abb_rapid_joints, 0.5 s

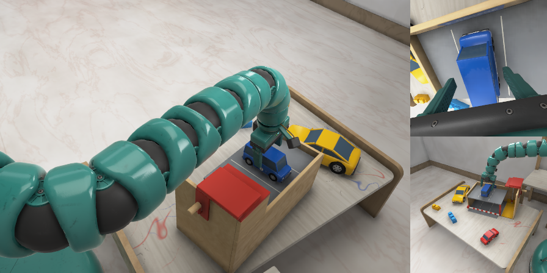R joints 42 30 -31 -2 -1 -23 -84, 782 -114 450, 20 7 -98, -95 -24 -21, 85. Torso joints 261. Camera 245 -577 1127, 42 61 -68, 84 -54 3
MoveAbsJ [41.8,29.9,-31.0,-1.8,-0.9,-23.4,-84.2], vmax, fine, tool0;
g_MoveTo 84.9;
Set_torso [261.4];

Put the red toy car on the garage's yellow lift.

MoveAbsJ [32.1,29.6,-28.5,1.6,2.1,-30.1,-79.3], vmax, fine, tool0;
